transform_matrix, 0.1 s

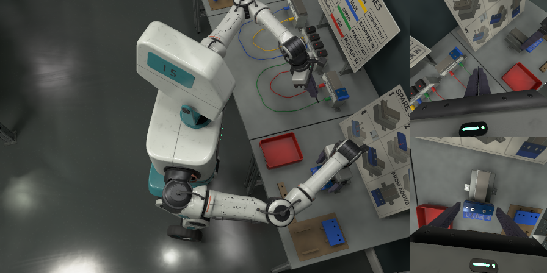R 556 -4 87, 0 0 -100, 41 -91 0, 108. L 468 284 201, 47 -9 -88, -19 -98 0, 4. Base. Camera 205 -489 1432, -9 39 -92, 99 17 -3
right matrix: 0.911 0.413 -0.002 0.556 0.413 -0.911 0.002 -0.004 -0.001 -0.003 -1.000 0.087; gripper: 0.108
left matrix: 0.861 -0.185 0.474 0.468 -0.162 -0.983 -0.090 0.284 0.482 0.001 -0.876 0.201; gripper: 0.004
base: 0.000 0.000 0.000

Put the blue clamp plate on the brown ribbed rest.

right matrix: 0.911 0.413 -0.001 0.556 0.413 -0.911 0.003 -0.005 0.000 -0.003 -1.000 0.086
left gripper: 0.000
